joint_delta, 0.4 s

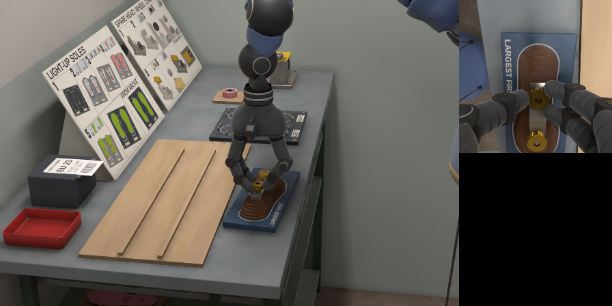R joints 124 32 -121 127 -64 15 -152, 600 -129 79, 0 0 -100, 89 -45 0, 16, tips 0 -19 175, 15 19 177, -15 20 177. Torso joints 597. Camera 870 1295 789, -13 -90 -41, -99 16 -3

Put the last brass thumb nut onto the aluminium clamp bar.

R482505524495478496929485t500505498i500496499m500497499
